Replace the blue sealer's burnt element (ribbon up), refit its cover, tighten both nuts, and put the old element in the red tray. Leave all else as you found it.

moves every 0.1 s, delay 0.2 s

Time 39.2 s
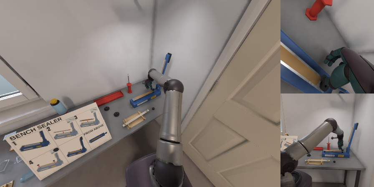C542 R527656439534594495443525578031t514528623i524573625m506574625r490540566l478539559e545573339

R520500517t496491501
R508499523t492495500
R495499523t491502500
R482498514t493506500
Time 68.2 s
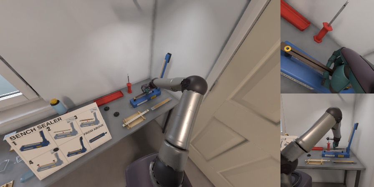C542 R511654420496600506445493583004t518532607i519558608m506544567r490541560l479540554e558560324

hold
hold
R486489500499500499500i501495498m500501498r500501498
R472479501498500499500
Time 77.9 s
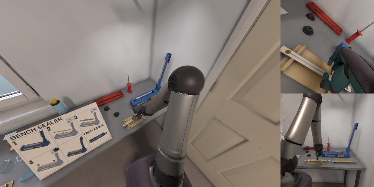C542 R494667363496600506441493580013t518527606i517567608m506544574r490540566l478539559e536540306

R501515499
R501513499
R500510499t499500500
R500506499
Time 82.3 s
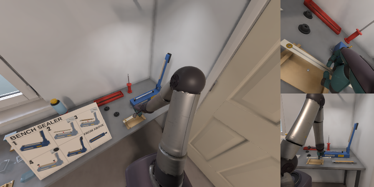C542 R495667370497600505441494580005t518532606i518560608m507544567r490541559l479540554e541542308

R522472561501502498500
R522474562501502499500
R521479562501502499500
R520483562500502499500
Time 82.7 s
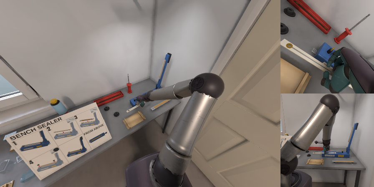C542 R501658389499600505442495581005t518532606i518560608m507544567r490541559l479540554e561550312

R519487558500502499500
R517491552500502498500
R512500538
R508508524
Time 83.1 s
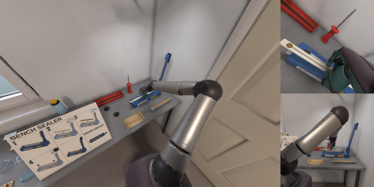C542 R508652410500600505444496583005t518532606i518560608m507544567r490541559l479540554e570562320

R503509511
R502506504
hold
hold
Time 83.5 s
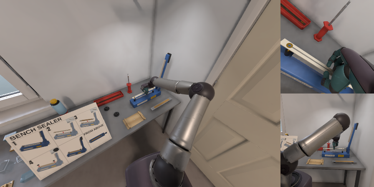C542 R512653420502600505445497583005t518532606i518560608m507544567r490541559l479540554e570569325

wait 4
R499498499
hold
hold
hold
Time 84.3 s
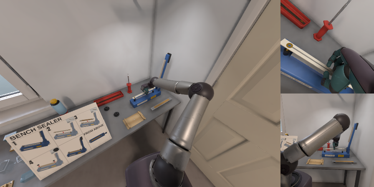C542 R512654421502600505445497583005t518532606i518560608m507544567r490541559l479540554e570569326

R500501498500500499500
R500503498
R500505498500500498500
R500505499500500499500
R500504499
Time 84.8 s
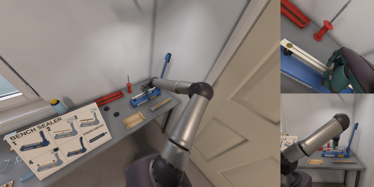C542 R511654420503600505445497583005t518532606i518560608m507544567r490541559l479540554e569569326

R500504499
hold
hold
hold
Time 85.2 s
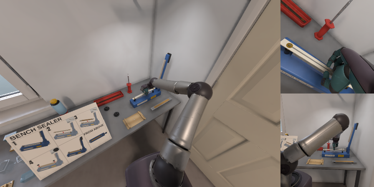C542 R512656420504600505445498583005t518532606i518560608m507544567r490541559l479540554e568569326

hold
R500501500
R500503500499500501500
R501504500
R501504499
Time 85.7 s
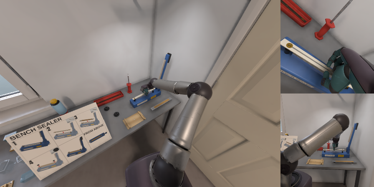C542 R511657420503600505445498583005t518532606i518560608m507544567r490541559l479540554e568569327

R501504499
R500505499
hold
hold
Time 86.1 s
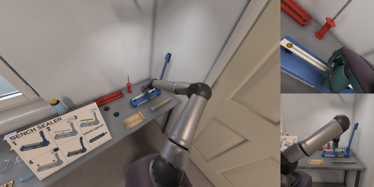C542 R512658420503600504445498583005t518532606i518560608m507544567r490541559l479540554e569570327

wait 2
R500501499
R500503499499500502500
R500505499
R501505499499500503500
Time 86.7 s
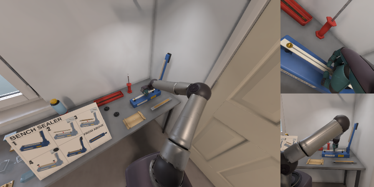C542 R512659420503600504445498583005t518532606i518560608m507544567r490541559l479540554e569571328

R500503499499500502500
hold
hold
hold
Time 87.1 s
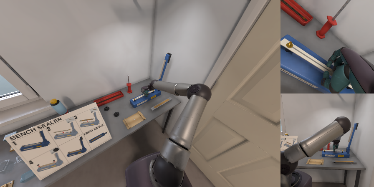C542 R512661420500600503445498583005t518532606i518560608m507544567r490541559l479540554e571573328

Rt500501499i500497499
Rt499500500i500499500
Rt500498500i500502500
Rt500495501i500504500
Rt499489499i499512499m500500502r500500502l500500501
Rt498488501i498515499m500500505r500499503l500500502
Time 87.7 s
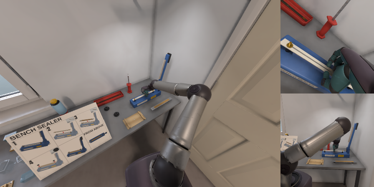C542 R511661420500600502445498583006t518532607i518561609m507544567r490541559l479540554e571573328

Rt499490501i498511499m500500506r500498503
Rt499496500r500499503l500500502
Rt500499499m500500503
Rr500500502l500500502
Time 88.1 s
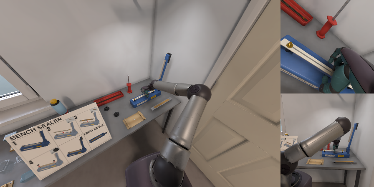C542 R511661420500600502445498583026t516519607i516575608m507544571r490540562l478539556e571573328

R501492499r500500502
R503480498l500500502
R514475494r500501501
R531481487l501500501
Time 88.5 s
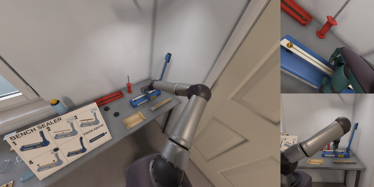C542 R511661420500600502445498583027t516518606i516576607m507544574r490539565l478539558e571573328

R548494481501500501500e537503473
R558505477e544510469
R561512476
R561518475
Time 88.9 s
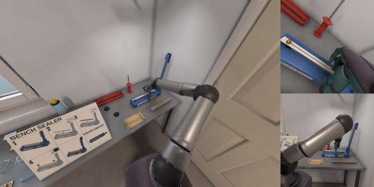C542 R520655417500600503445498584027t516518606i516576607m507544574r490540566l479539559e576571322

R559521476500499501500
R556524478
R547523481
R537519485501500500500
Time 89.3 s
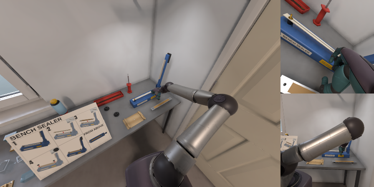C542 R540660410499600503445496583027t516518606i516576607m507544574r491540566l479539559e591576311

R524513489
hold
R504502497500500500500
hold
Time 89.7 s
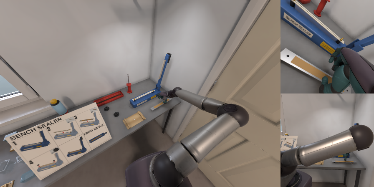C542 R553667405498600504445495583027t516518606i516576607m507544574r491540566l479539559e599583304

hold
R500499499
R500500499
R500506499
R500513499500499500500
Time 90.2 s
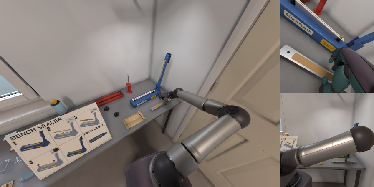C542 R554668404498600504445495583027t516518606i516576607m507544574r491540566l479539559e600583304

R500516499
R500515499
R500513499
R500511499
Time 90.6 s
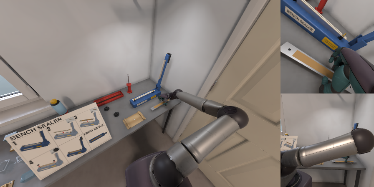C542 R555672404497600504444495583027t516518606i516576607m507544574r491540566l479539559e600585304

R500507499e503508500
Re502506500
hold
hold
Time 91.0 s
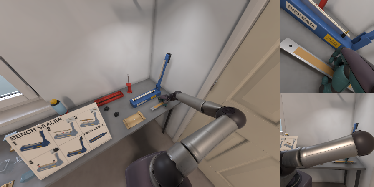C542 R555676404497600504444495583027t516518606i516576607m507544574r491540566l479539559e601588305

hold
Rt500505500i500495500
hold
Ri501495500
Ri501495500
Ri501495500
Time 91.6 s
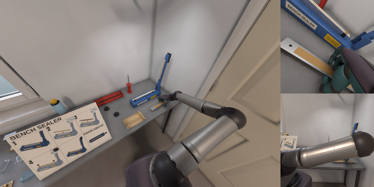C542 R555675404498600504444495583022t516521606i517573607m507544574r491540566l479539559e601589305

Rt500501500i500495500
Rt501503500i500498500
Rt501500500
Rt500502499i500497499m500500499r500500499l500500499
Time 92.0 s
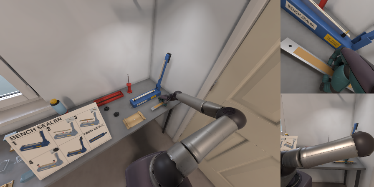C542 R555675404498600504444495583018t516523606i517567608m507544574r491540566l479539559e601588305

Rt500505498i501495498m500500497r500500497l500500497
hold
R499497499t500506499i501493498m500500497r500500497l501500497
R499495499m500500497r499500497
R499491499i501492497m500500497l500500498
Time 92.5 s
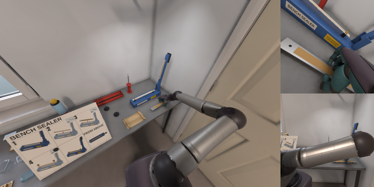C542 R555675404498600504444495583016t517525606i517567608m507544571r491540563l479540557e601588305

R500488499t500505498m500500497r500500497l500500498
R500486499
R500487499m500500497r500501497l500501498
R500490499
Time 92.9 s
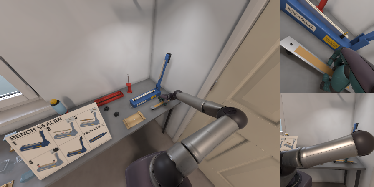C542 R555673404497600504444495583015t517525607i517567608m507544567r490540560l479540554e601587305

Rm500500497l500501498
Rm500501498r500501498
hold
hold
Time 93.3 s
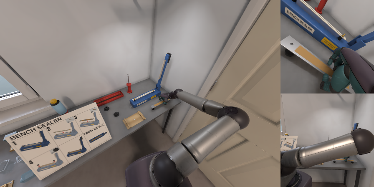C542 R555670404498600504444495583015t517525607i517567608m507544564r490541557l478541552e601586304

R487491500500499499500m500500499r499502499l500501499
R473484501501499498500
R457474502502499497500
R448469504502500497500
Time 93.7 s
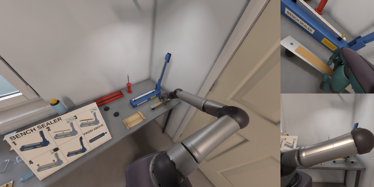C542 R553669404498600504444496582015t517525607i517567608m507545563r490542556l478542551e600585304

R442467507502500497500
R439467512503499497500
R440471519503499496500e455471525
R442474525503499496500
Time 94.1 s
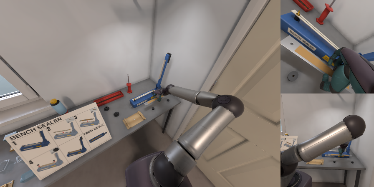C542 R537659406501600506443496582015t517525607i517567608m507545563r490543556l478542551e590573309

R447480530502500496500
R453485530502500497500
R466496524502500498500
R479506515
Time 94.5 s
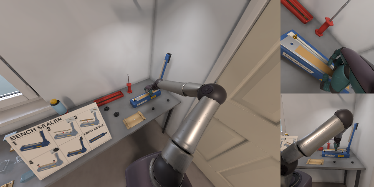C542 R518652415506599508442496581015t517525607i517567608m507545563r490543556l478542551e575565318

R490509507
hold
hold
hold
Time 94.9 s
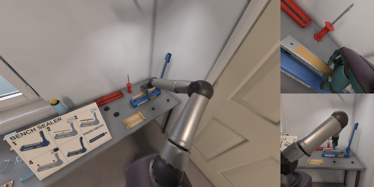C542 R511653420507599510442496581015t517525607i517567608m507545563r490543556l478542551e567566325

hold
R501502499
R501504499
R501505499
R500504499
R500504499
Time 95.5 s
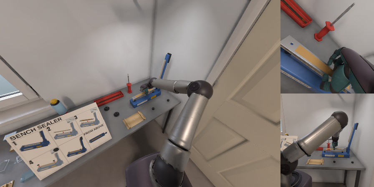C542 R511654420507599510442496581015t517525607i517567608m507545563r490543556l478542551e567566325

R500503499
R500502499t498505498
R500500499500499499500
hold
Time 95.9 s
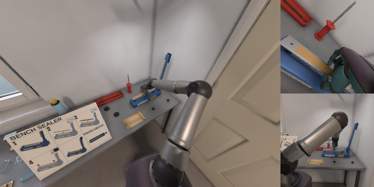C542 R511656420507599510442496581015t517525607i517567608m507545563r490543556l478542551e567567326

hold
R500499499500500500500
hold
R500501499500500501500
R500502499499500502500
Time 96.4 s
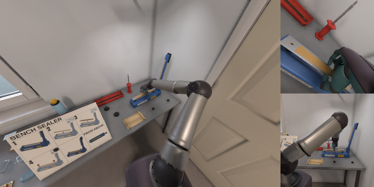C542 R511656420508599510442496581015t517525607i517567608m507545563r490543556l478542551e567567326

R500504499499500503500
R500504499
R500504499
R500504499
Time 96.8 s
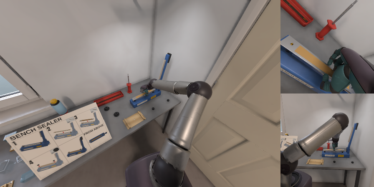C542 R511657420505599509442496581015t517525607i517567608m507545563r490543556l478542551e568568326

R500503499
hold
hold
hold
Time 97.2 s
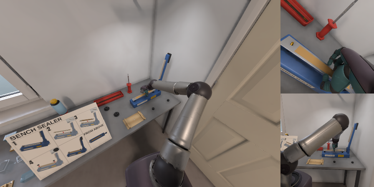C542 R511658420505600509442496581015t516525607i517567608m507545563r490543556l478542551e568569327

R500501499499500501500
R500502499499500502500
R500503499499500503500
R501503500499500503500
R501502500
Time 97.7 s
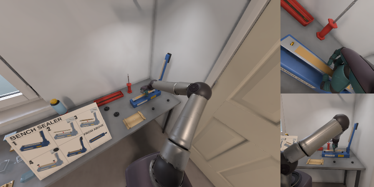C542 R511659420504600508442496581015t516525607i517567608m507545563r490543556l478542551e568570327

hold
hold
hold
Rt499502499i501496498
